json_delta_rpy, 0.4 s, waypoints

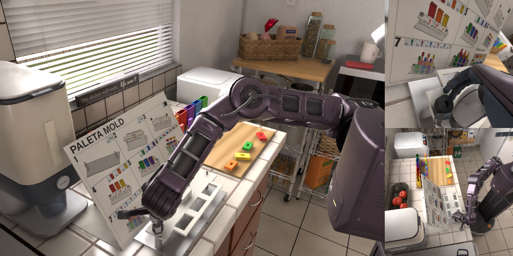R 503 73 77, -1 0 -100, 38 -93 0, 31, tips 11 16 104, 19 62 106, 4 58 104, -9 35 48, -18 34 44. Base. Camera 292 556 643, 23 -85 -48, -96 -28 3

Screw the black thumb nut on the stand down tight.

{"arm": {"position": {"x": 0.5, "y": -0.9, "z": 0.2}, "rotation": {"roll": 0.2, "pitch": -0.3, "yaw": 44.6}, "thumb": {"thumb_x": 1.7, "thumb_y": 1.5, "thumb_z": 0.0}, "index": {"index_x": 0.8, "index_y": -1.0, "index_z": 0.1}, "middle": {"middle_x": 0.7, "middle_y": 3.6, "middle_z": 1.8}, "ring": {"ring_x": 0.0, "ring_y": -0.8, "ring_z": 6.1}, "little": {"little_x": 1.0, "little_y": -1.6, "little_z": 4.8}}}
